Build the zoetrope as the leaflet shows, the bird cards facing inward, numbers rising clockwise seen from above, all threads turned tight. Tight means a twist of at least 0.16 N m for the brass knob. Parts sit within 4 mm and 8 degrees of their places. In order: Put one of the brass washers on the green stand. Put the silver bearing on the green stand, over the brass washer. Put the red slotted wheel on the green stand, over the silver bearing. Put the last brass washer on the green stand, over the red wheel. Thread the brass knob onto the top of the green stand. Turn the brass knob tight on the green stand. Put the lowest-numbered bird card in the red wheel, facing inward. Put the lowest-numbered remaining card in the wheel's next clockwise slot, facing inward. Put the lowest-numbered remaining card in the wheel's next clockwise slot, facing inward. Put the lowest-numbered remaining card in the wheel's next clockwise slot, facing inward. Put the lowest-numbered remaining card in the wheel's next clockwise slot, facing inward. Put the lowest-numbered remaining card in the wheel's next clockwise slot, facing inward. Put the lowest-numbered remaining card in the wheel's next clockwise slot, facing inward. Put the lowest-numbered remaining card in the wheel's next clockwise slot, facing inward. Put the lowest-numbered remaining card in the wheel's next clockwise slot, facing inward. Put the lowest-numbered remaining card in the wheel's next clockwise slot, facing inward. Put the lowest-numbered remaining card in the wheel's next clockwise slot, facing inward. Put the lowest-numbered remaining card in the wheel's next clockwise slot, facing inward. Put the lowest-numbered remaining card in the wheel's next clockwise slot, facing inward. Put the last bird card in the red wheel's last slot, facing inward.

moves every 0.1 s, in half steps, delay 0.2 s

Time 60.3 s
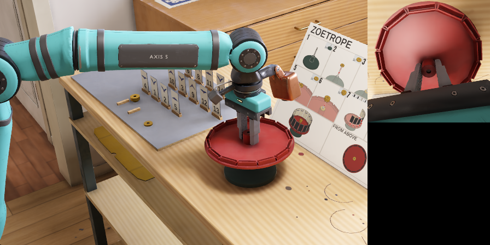C531 R523702561500600500439500579028

R496502501
R496504501
R498504500
R498504500
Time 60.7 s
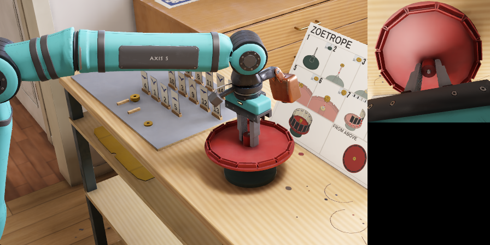C531 R523704561500600500439500579028

R498502500
R498502502
R498502502
R496504501
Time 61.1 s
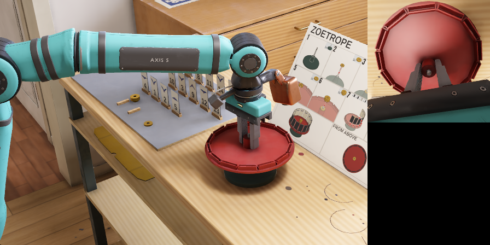C531 R523705561500600500439500579028

R496504501
R496504501
R498504500
R498504500
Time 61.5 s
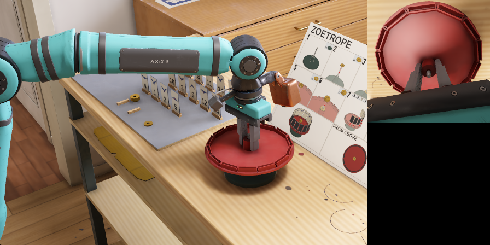C531 R523706561500600500439500579028

R498504500
R498504500
hold
hold
R498502500
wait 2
R496502499
R496502501
R497502503
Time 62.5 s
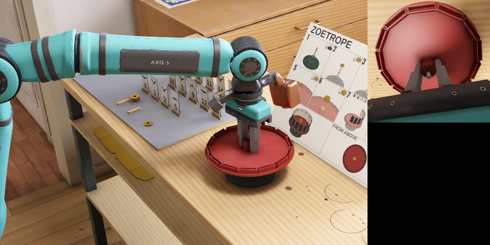C531 R523707561500600500439500579028

R499502504
R498502502
R500502500
hold
